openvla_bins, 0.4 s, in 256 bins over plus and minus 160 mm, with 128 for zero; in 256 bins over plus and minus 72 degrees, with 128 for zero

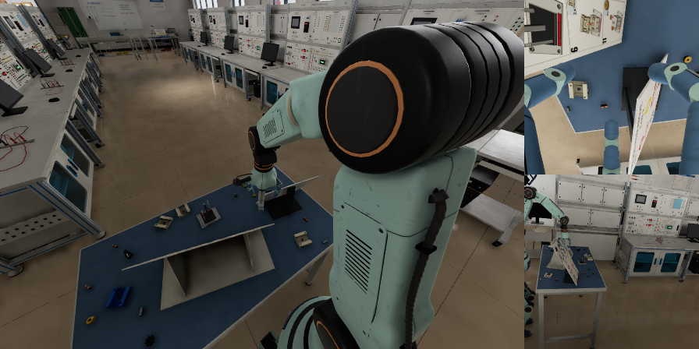R 3 86 644, -2 74 68, 11 -67 73, 83, tips 0 -50 147, 43 25 147, -43 25 147. Base. Camera 748, 0 -74 -68

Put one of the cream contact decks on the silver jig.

212 136 140 128 141 139 151 128 128 128 128 128 128 128 128 128 128 128 128
